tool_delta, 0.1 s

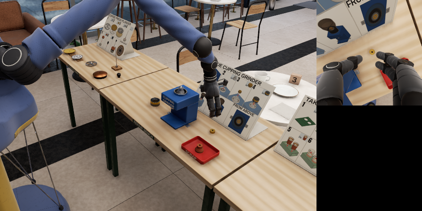R 291 771 1182, 18 98 2, 14 -1 -99, 36, tips 0 -30 177, 15 28 178, -15 29 178. Base. Camera 1683, 1 53 84, 100 -2 0

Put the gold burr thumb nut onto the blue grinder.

R504509536501484501499t500500500i500500500m500500500 B500500500
